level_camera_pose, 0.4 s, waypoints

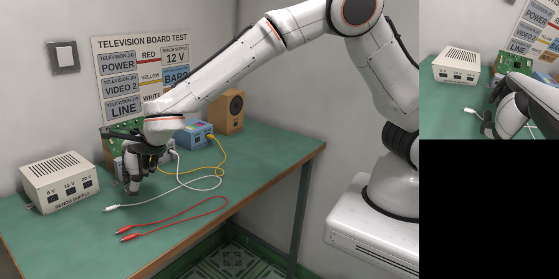R -225 457 684, -23 97 -9, -37 0 93, 9, tips 24 45 155, 25 88 157, 9 62 105, -14 57 94, -30 55 85. Base. Camera 508, 0 41 91, 100 0 0
R444614421477597491463500593009t500500500i500500500m500500500r500500500l500500500 B500500500

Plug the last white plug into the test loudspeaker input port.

R440619414478597487447500585008i500499500m500501500r500500499
